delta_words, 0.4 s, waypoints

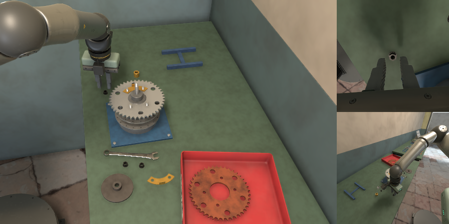R -184 735 816, 0 100 0, 100 0 -8, 22. Camera 777, 3 73 69, 100 -4 0

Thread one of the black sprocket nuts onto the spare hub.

R down 26 near 1
